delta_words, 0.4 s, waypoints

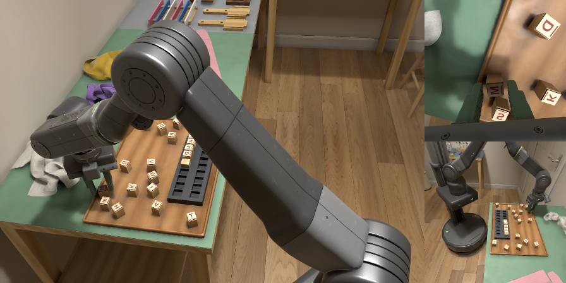R -313 711 598, 0 100 0, 96 0 26, 32. Base. Camera 1552, -4 69 72, 100 5 0

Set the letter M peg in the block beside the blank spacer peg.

R down 8 tipaway 0 close 32
